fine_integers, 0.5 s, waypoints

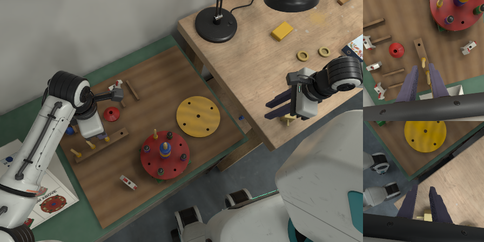R 368 -173 153, 13 23 -97, 87 -50 0, 28. L 457 345 149, 0 0 -100, -99 -10 0, 26. Base. Camera 177 234 871, 31 -17 -94, -31 -95 7
36826,-17281,15278,-25884,-14958,-3408,2838,45697,34458,14927,23296,-21062,-3,2581,0,0,0

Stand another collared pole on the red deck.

36826,-17285,15274,-25883,-14959,-3407,2838,45662,34494,7384,23306,-21055,-40,2581,-1,1,-1
